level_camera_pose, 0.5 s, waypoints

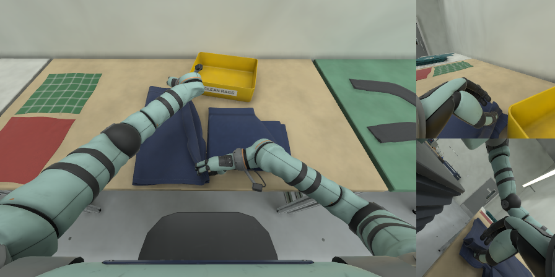R -12 491 179, -50 87 0, -87 -50 -1, 21, tips 13 23 104, 18 56 105, 3 56 105. L -131 474 589, 9 75 66, 97 9 -23, 22, tips 13 -22 104, 17 -57 105, 4 -57 105. Base. Head 0 52. Camera 528, 0 84 54, 100 0 0
R497623295450587500413450499021t500500500i500500500m500500500 L467618397509575566597509477022t500500500i500500500m500500500 B500500500 E500500

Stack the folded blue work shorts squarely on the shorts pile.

R504616295452588503413452507021t500499500 L466609394511576564596508473022m500499500 E500499
